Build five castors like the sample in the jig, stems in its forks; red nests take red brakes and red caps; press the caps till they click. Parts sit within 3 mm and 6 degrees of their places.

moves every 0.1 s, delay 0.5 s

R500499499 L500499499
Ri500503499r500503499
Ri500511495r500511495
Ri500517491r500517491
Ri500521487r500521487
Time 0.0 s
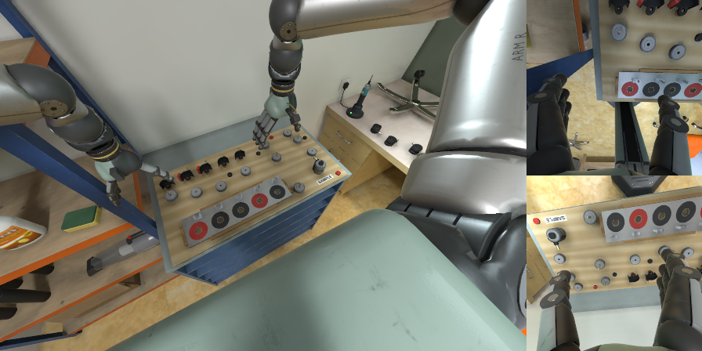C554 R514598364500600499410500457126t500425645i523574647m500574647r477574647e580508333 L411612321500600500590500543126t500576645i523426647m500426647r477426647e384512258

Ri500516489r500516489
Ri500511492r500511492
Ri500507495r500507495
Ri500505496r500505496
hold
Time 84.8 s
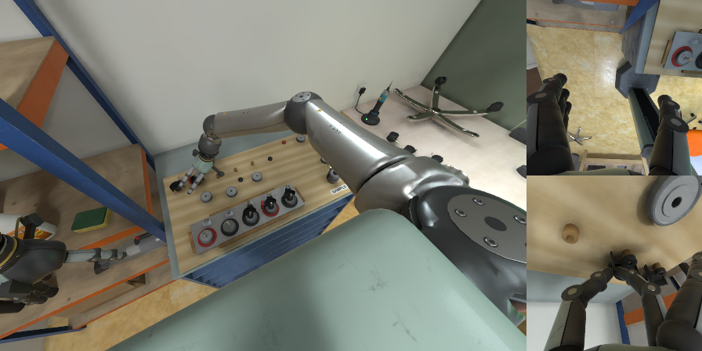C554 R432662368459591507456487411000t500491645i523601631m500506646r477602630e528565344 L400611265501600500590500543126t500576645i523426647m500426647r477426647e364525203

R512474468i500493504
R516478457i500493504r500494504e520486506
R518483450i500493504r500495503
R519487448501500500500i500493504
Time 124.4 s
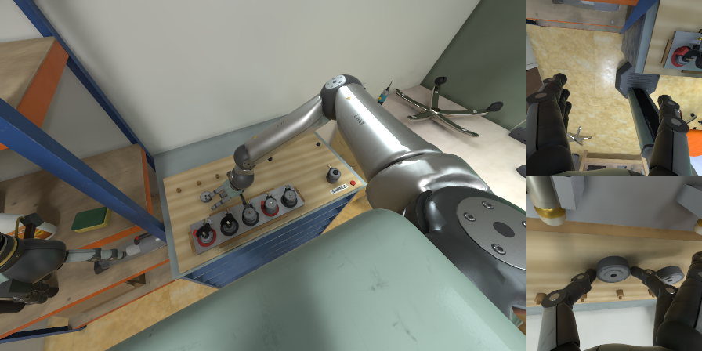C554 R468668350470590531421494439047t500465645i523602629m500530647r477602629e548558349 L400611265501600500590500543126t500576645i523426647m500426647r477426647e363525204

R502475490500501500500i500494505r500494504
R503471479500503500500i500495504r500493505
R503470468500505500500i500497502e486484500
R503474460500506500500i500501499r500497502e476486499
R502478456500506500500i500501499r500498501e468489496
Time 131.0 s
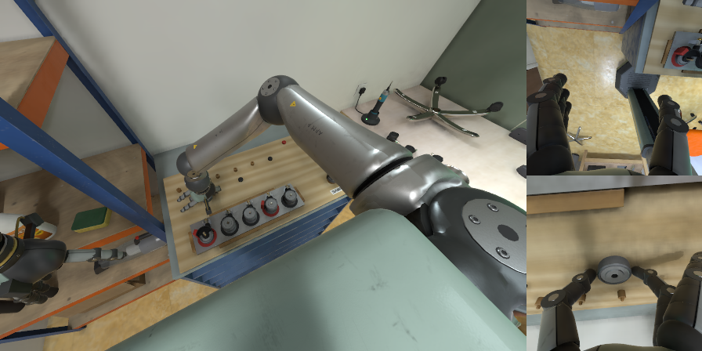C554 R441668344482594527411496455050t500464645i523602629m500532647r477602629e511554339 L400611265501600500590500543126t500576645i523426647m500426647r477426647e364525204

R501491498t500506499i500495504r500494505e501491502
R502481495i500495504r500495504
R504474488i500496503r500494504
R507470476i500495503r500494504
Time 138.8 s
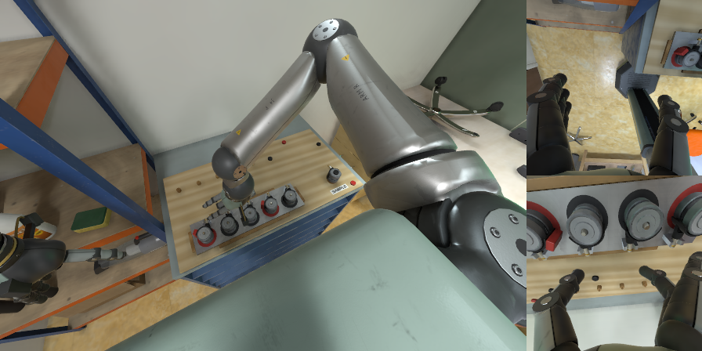C554 R480646330483594528409496458075t500448645i523601630m500540642r477602629e540533346 L400611265501600500590499543126t500576645i523426647m500426647r477426647e364525204

R537503535499501500500t500510488e553516489
R537504535499502500500t500509492e544508487
R536503536t500501503i500500499m500496499r500499502e541508485
R536504535499502500500t500495505i500501499m500499500r500501500e538514484
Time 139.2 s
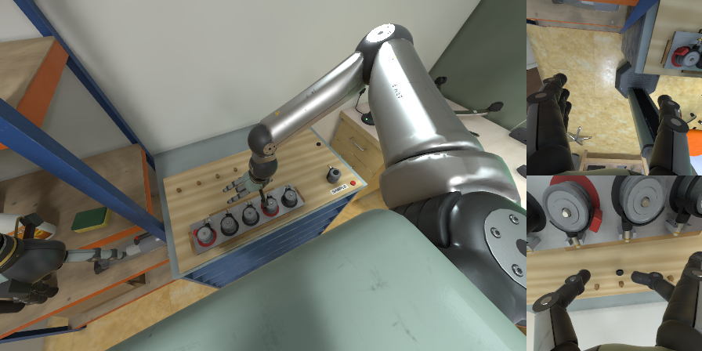C554 R496648345484595527408495460053t500459640i523601630m500529631r477602629e567538347 L400611265501600500590499543126t500576645i523426647m500426647r477426647e363526204

R537504535499502500500t500498499
R536504535499502500500t500503496
R536504535499502500500
R536505534499502499500t500503499
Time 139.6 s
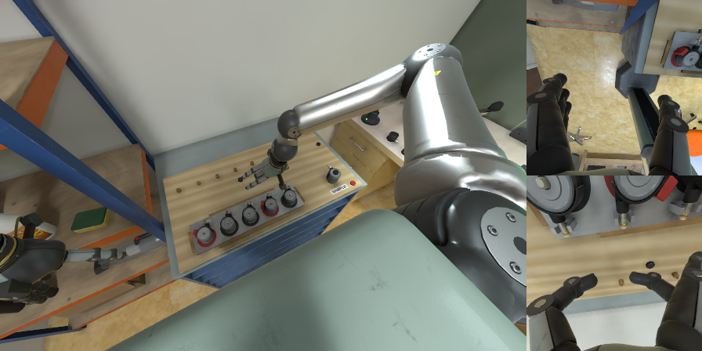C554 R512649361484595526408495462040t500469630i523601631m500527631r477602629e588543341 L400611265501600500590500543126t500576645i523426647m500426647r477426647e363525204

R535505534r500501499
R535504535500502500500t500502500i500503497
R536505534499502500500
R536505534499502500500r500502498
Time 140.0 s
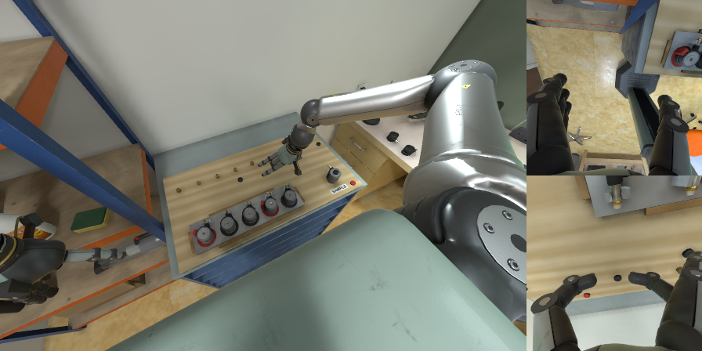C554 R528651377485596524407494465040t500468629i523600631m500526631r477602630e600547335 L399611265501600500590500543126t500576645i523426647m500426647r477426647e363525204

R535505534500502500500
R535506534500502500500
R535506534499502500500
R535507534
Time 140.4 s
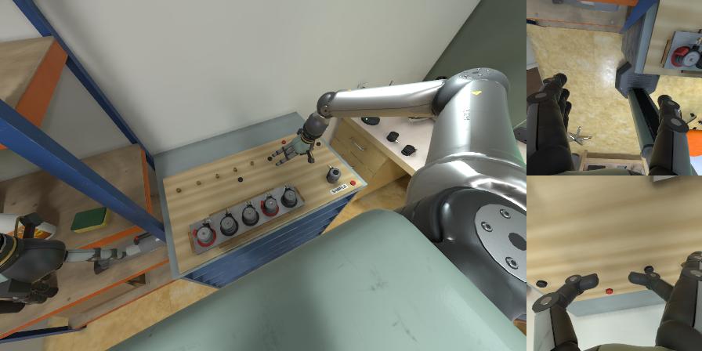C554 R544654393486596523406494467039t500470629i523601631m500526631r477601631e604549333 L399611265501600500590500543126t500576645i523426647m500426647r477426647e363525204

R535507534500501500500
R534508531500501499500
R531508529500501499500
R523506522500501500500
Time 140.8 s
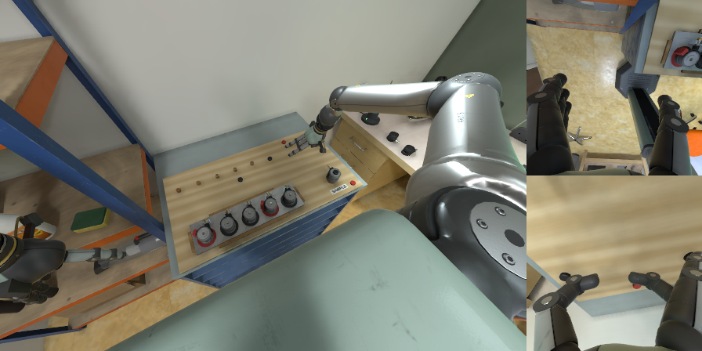C554 R560657408486597521405493470038t500471629i523601631m500526631r477601631e601551334 L399611265500600500590500543126t500576645i523426647m500426647r477426647e363525204

R515503514
R507500506
hold
hold
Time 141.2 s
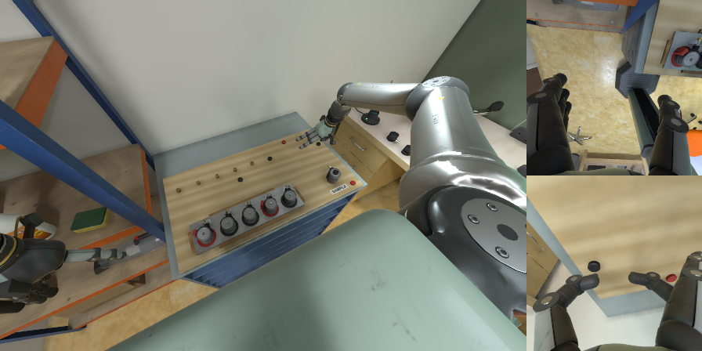C554 R576661424486597521405493471038t500471629i523601631m500526631r477601631e592556339 L399611265500600500590500543126t500576645i523426647m500426647r477426647e363525203

hold
hold
hold
hold
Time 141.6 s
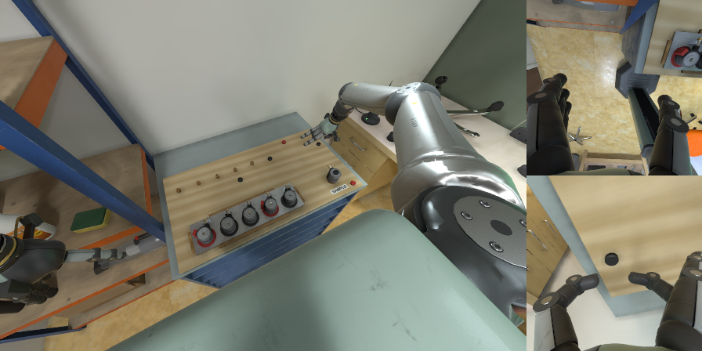C554 R579662426486597521404492471038t500471629i523600631m500526631r477601631e587559341 L400611265500600500590500543126t500576645i523426647m500426647r477426647e363525203

R499499498
hold
hold
hold
R499507498t500504500i500502498m500496500r500502498
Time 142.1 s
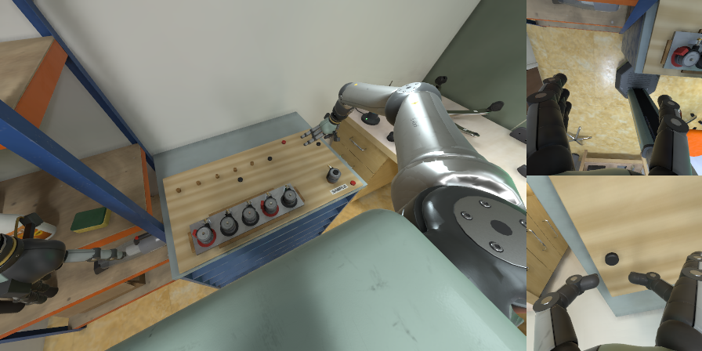C554 R579662426486597521404493472038t500471629i523600631m500526631r477601631e587559341 L399611265500600500590500543126t500576645i523426647m500426647r477426647e363525203

R499515499t500505500m500495500
R499518499500500499500t500505500m500495500
R498516499t500504500m500495500r500502498
R499511498m500495500
R500506498t500503500m500495500
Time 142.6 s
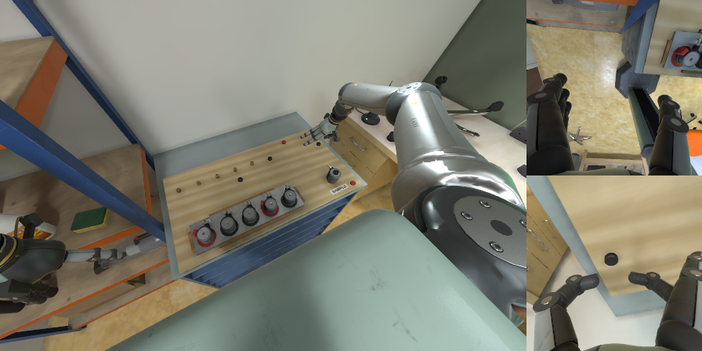C554 R578662427486597521404493472038t500471629i523600631m500526631r477601631e587560341 L399611265500600500590500543126t500576645i523426647m500426647r477426647e363525203

R501502499t500503500m500495500
R500500498t500504499m500495500
Rt500504499m500495500
Rt500500499m500499499
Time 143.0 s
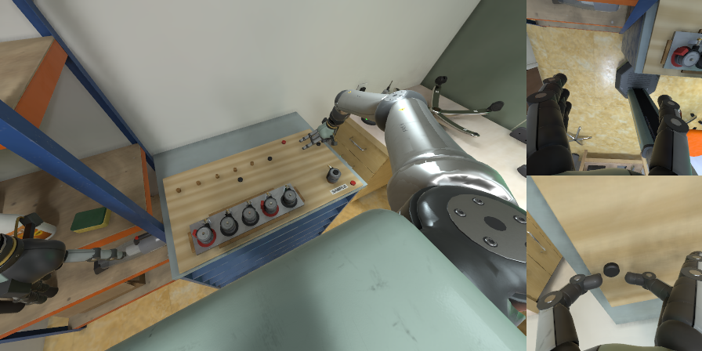C554 R578670426487597521404494472027t500476629i523600632m500520631r477600631e583565342 L400611265500600500590500543126t500576645i523426647m500426647r477426647e363525203

Rt500501499i500501499m500497498r500500499
R500498498i500498501r500498501
R500494498t500503499i500497502m500496499r500497502
R499489497i500498502r500499501
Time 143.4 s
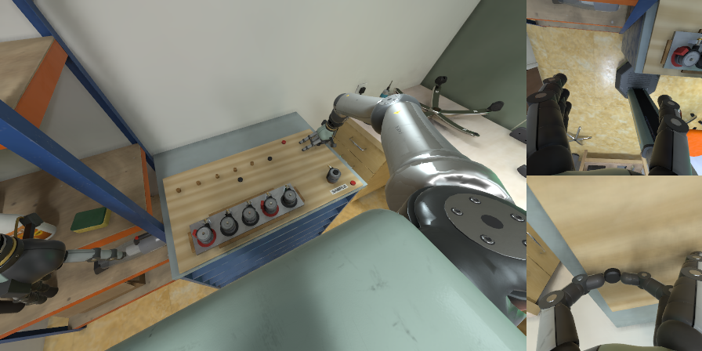C554 R578671427487597521404494472019t500479629i523600632m500515631r477600632e582566342 L400611265500600500590500543126t500576645i523426647m500426647r477426647e363525203

R495482490500497500500r500501499
R490476481500493500500t500503499i500502499m500496498e524472492
R485475469500490500500m500495498r500501499
R480479459500487500500r500498502
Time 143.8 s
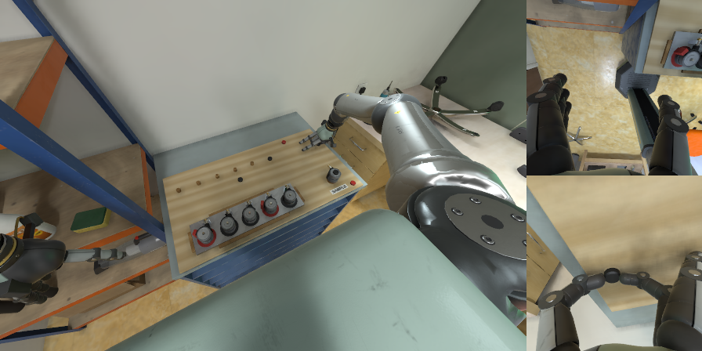C554 R578671426487597521404494472018t500479629i523597634m500514630r477596635e583565342 L400611265501600500590500543126t500576645i523426647m500426647r477426647e363525203

R476482454500485500500r500496503e534491479
R474484453500485500500i500499501r500497502e529494480
R475487453500485500500r500499500
R474489452499485501500
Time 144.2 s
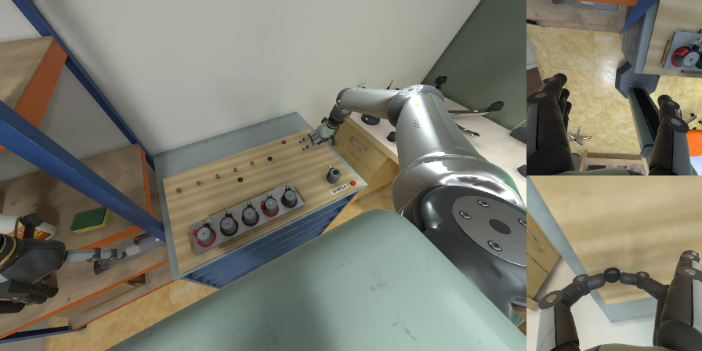C554 R575663421486597520406494465017t500479629i523595636m500514631r477595636e594554338 L400611265500600500590500543126t500576645i523426647m500426647r477426647e363525203

R474490451499485501500i500500499r500498501
R475491451499485500500
R475492452500485500500
R474493451500485500500
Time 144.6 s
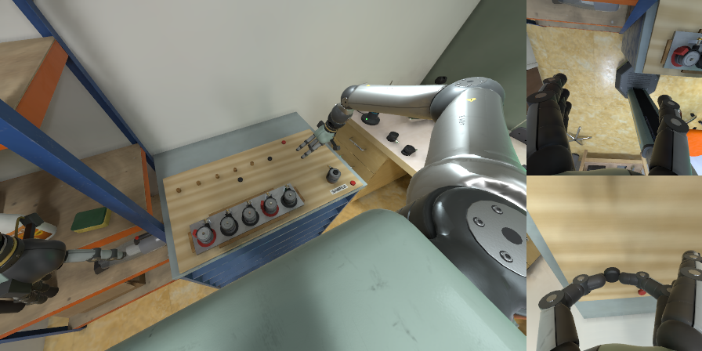C554 R564656402482597517416494446017t500479629i523595636m500514631r477592638e608550329 L399611265501600500590500543126t500576645i523426647m500426647r477426647e363525204

R474494451499486500500
R474495452499487500500
R474496452500487500500e500499501
R475497452500488500500e497498505
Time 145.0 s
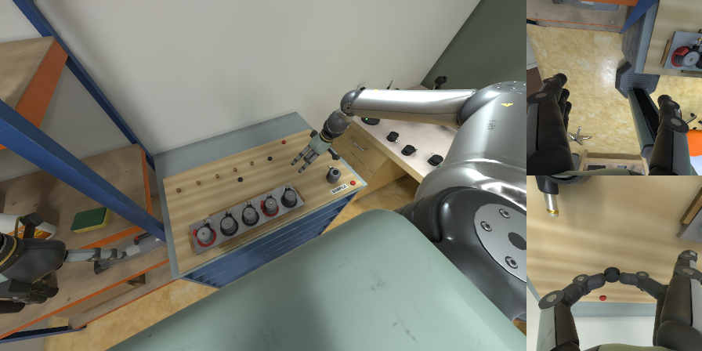C554 R553652380479597512431494428017t500479629i523591638m500514631r477590638e615550322 L399611265501600500590500543126t500576645i523426647m500426647r477426647e363525204

R477498456499490501500e494499507
R480499462499493501500e492499508
R485500472500495500500
R491500482
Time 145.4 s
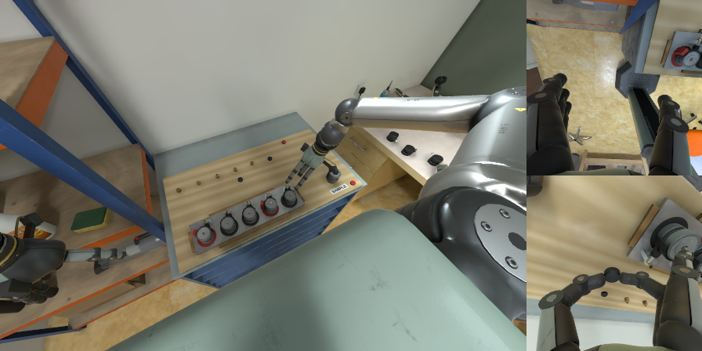C554 R539650357477597507449494414017t500479629i523590639m500514631r477590639e617550321 L399611265500600500590500543126t500576645i523426647m500426647r477426647e363525204

R496500491
R500500497499500501500
hold
hold
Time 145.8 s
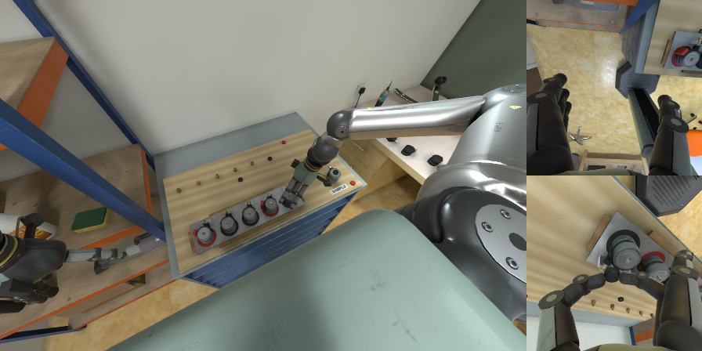C554 R531650342476597504459494409017t500479629i523590639m500514631r477590639e614550324 L399611265501600500590500543126t500576645i523426647m500426647r477426647e363525204

R500503499501500498500
R500507500502500495500
R500508500502500495500
R500508499502500497500
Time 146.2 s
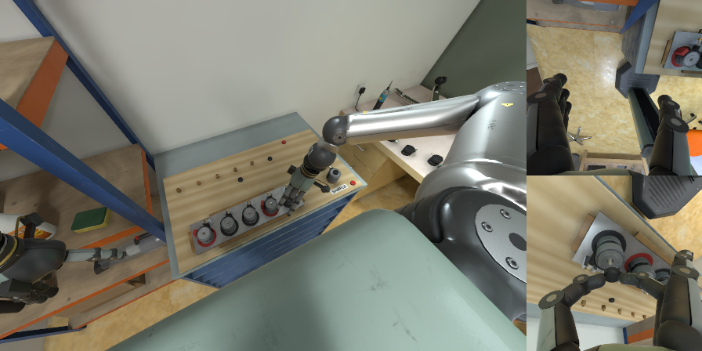C554 R530650338475597503460493409017t500479629i523590639m500514631r477590639e614550324 L399611265501600500590500543126t500576645i523426647m500426647r477426647e363525204

R501507499
R501505499
R501504499
R500504499
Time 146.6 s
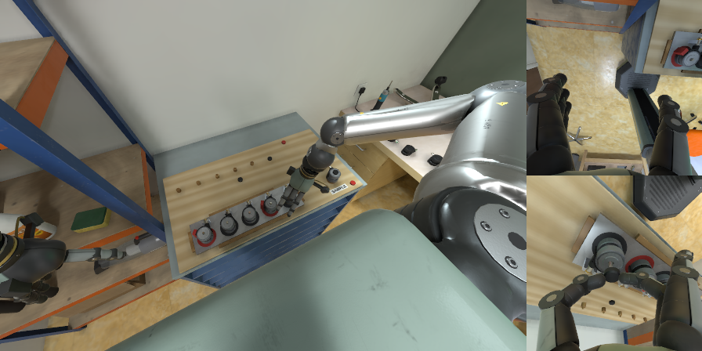C554 R530652339480598505460496408017t500479629i523590639m500514631r477590639e610550327 L399611265500600500590500543126t500576645i523426647m500426647r477426647e363525204

R500502499
hold
hold
hold
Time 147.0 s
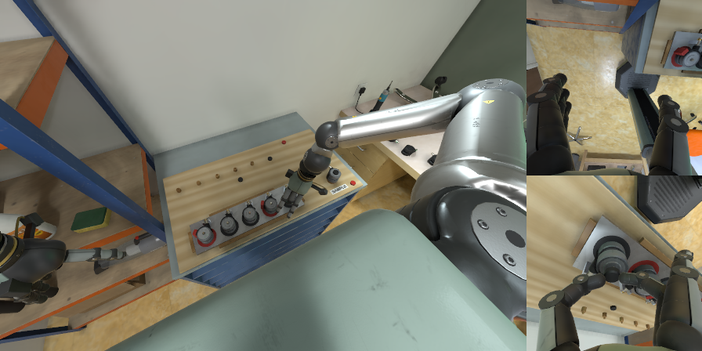C554 R530655339481598506460498408017t500479629i523590639m500514631r477590639e609551328 L399611265501600500590500543126t500576645i523426647m500426647r477426647e363525204

R501502499t500505498m500492495
R501505499t500508496i500504497m500487492r500497502
R500507499t500510496i500502499m500485491r500494504
R500509499i500501500r500493504
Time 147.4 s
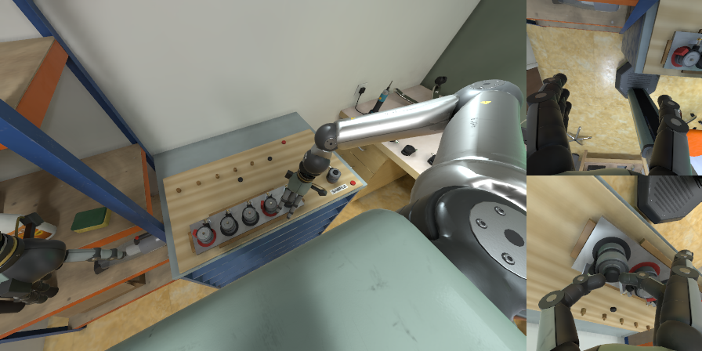C554 R530656338481598506460498408017t500479629i523590639m500514631r477590639e609551328 L399611265501600500590500543126t500576645i523426647m500426647r477426647e363525204

Ri500499500r500494503
Rt500510496m500485493r500496502
Ri500499500r500496502
hold
Rt500507497i500503498m500488495
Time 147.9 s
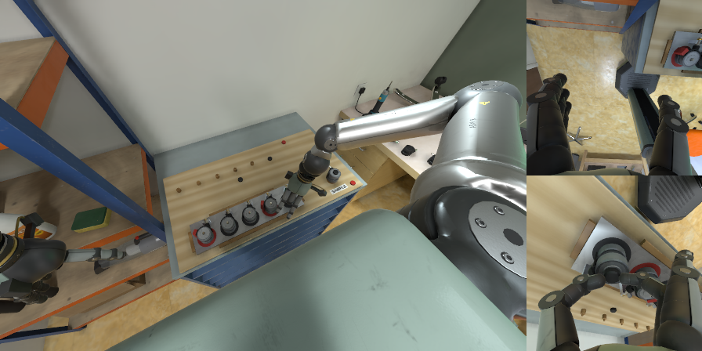C554 R530657339481598507460499408017t500479628i523591639m500514630r477585642e609552329 L399611265501600500590500543126t500576645i523426647m500426647r477426647e363525204

R501504498t500503499i500502499m500496499r500501500
R501500498t500500501m500500501r500502499
Rt500499500m500501500
R501500499
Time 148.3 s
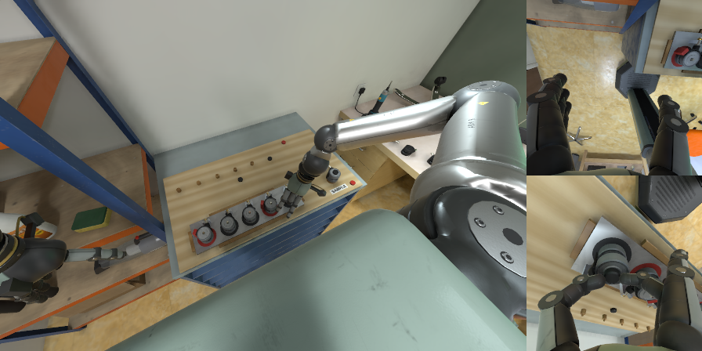C554 R530657339481598507460499408018t500479628i523584643m500514629r477580644e609552329 L399611265501600500590500543126t500576645i523426647m500426647r477426647e363525205

Rt500498500m500502500
Rt500496501i500502499m500505501r500503498
R500498499t500493501i500507495m500510501r500509495
R500496499t500493501i500510493m500511501r500513492
R500493499t500495500i500508494r500515490
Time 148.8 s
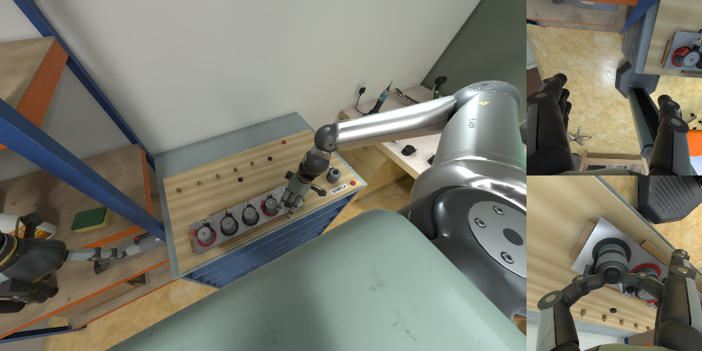C554 R530657339481598506460498408018t500479628i523586642m500514629r477581644e609552328 L399611265501600500590500543126t500576645i523426647m500426647r477426647e363525204

R502490499t500498500i500511491r500512491
R507489501i500509493
R515489504i500507494r500504496
R526491507r500503498
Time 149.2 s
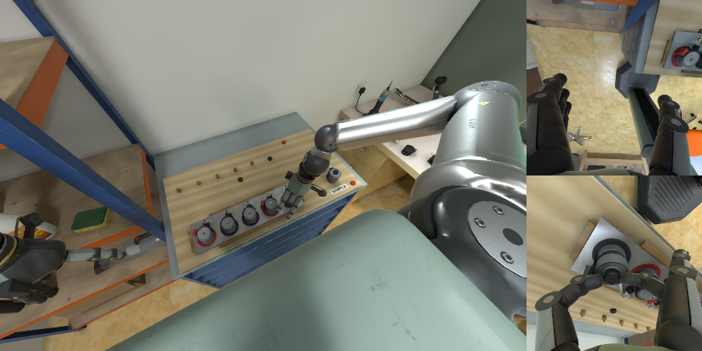C554 R530657339481598506460498408029t500474629i523588641m500521630r477587641e609552328 L399611265501600500590500543126t500576645i523426647m500426647r477426647e363525204

R537494511500500501500i500502498
R545497513499500501500
R549498515499500501500
R549500515500500501500
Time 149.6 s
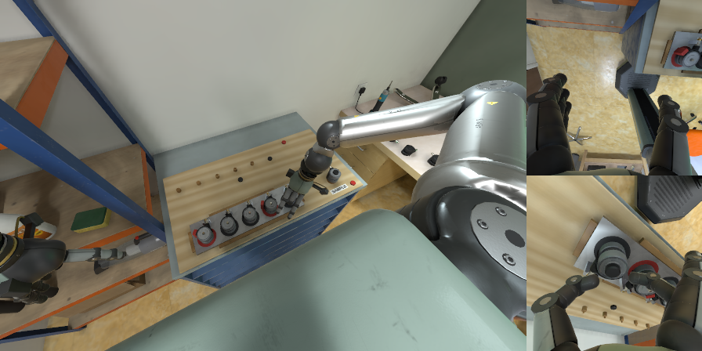C554 R532653339481598506460498408038t500471628i523600632m500527631r477600631e613551325 L399611265501600500590500543126t500576645i523426647m500426647r477426647e363525204

R549501515500500501500
R549502515499500501500
R549504514e509507477
R549506514500500501500
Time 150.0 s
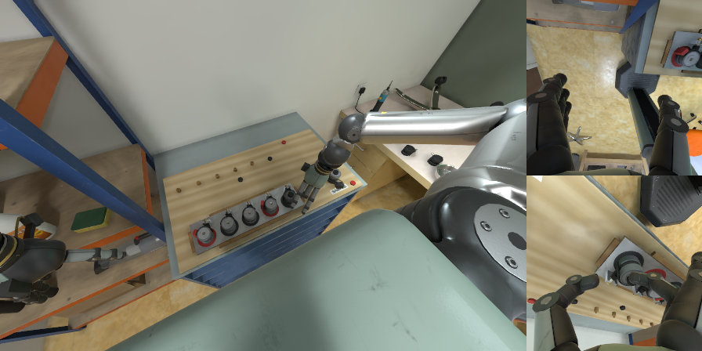C554 R549651344480598505460497408039t500471629i523602629m500527631r477603629e626553309 L399611265501600500590500543126t500576645i523426647m500426647r477426647e363525204

R549507515
R549509515500500500500
R547511514500500500500
R541513513500500501500
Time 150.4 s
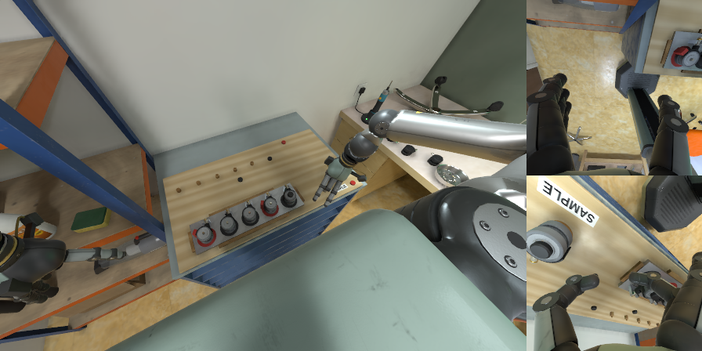C554 R573652352478597504460495408039t500471629i523603629m500527631r477603629e633555296 L399611265501600500590500543126t500576645i523426647m500426647r477426647e363525204

R535514510
R524511507
R513507503
R505503500
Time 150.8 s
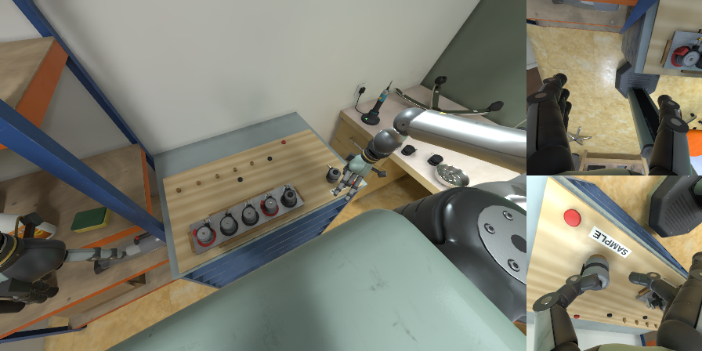C554 R594656359476597504461494408039t500471629i523603629m500527631r477603629e634555292 L399611265500600500590500543126t500576645i523426647m500426647r477426647e363525204

hold
R500499499
hold
R499500499t500502500m500498500
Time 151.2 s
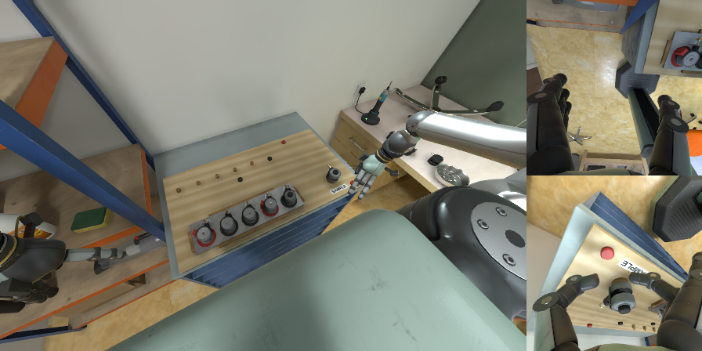C554 R605661362475597504461493408039t500471629i523603629m500527631r477603629e633555295 L399611265500600500590500543126t500576645i523426647m500426647r477426647e363525204

R499508498t500505500m500495500
R499516497499500500500t500505500
R499518498t500504500m500495500
R499516499500501500500t500503500m500495500
R500512498m500495500
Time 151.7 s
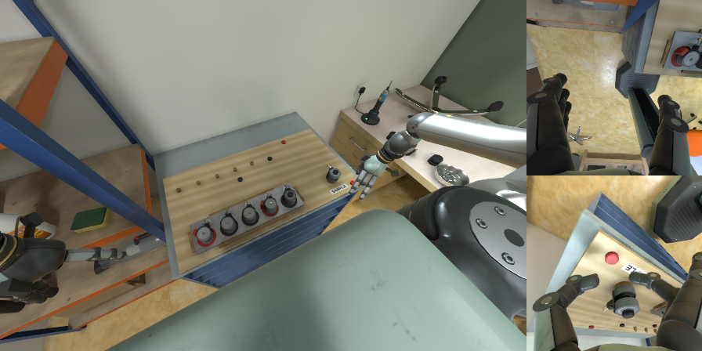C554 R606662362475597504461494408038t500471629i523603629m500527631r477603629e633555295 L399611265500600500590500543126t500576645i523426647m500426647r477426647e363525204

R500508498t500503500m500495500
Rt500503500m500495500
Rt500504500m500495500
Rt500504500m500495500
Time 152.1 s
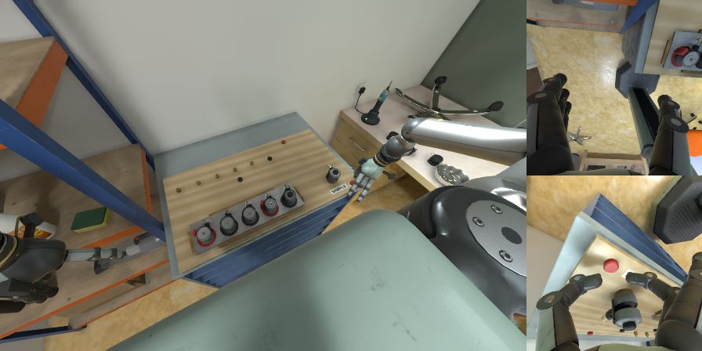C554 R606669362475597503461493408029t500475629i523603629m500522631r477603629e631555299 L399611265500600500590500543126t500576645i523426647m500426647r477426647e363525204

Rt500500499m500499499
Rt500501498i500496504m500497498r500497503
Ri500494505r500495505
R500495498t500503499i500494505m500496499r500494505
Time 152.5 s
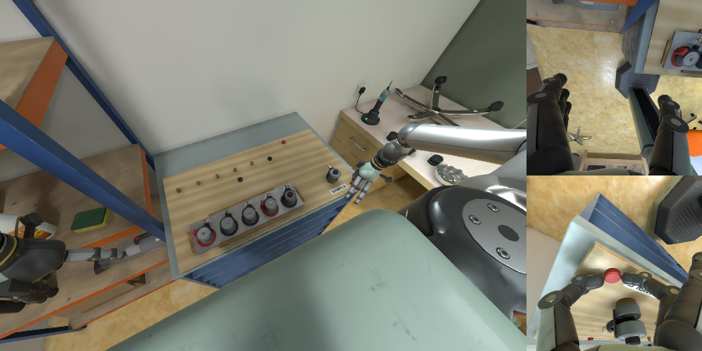C554 R606672362475597503460493409019t500478629i523603629m500515631r477603629e630555300 L399611265500600500590500543126t500576645i523426647m500426647r477426647e363525204

R498488498i500495504
R492479496500499500500i500494504r500496503
R483474493i500494504m500496498r500496503
R470473489500498500500
R458475485500497500500r500497502
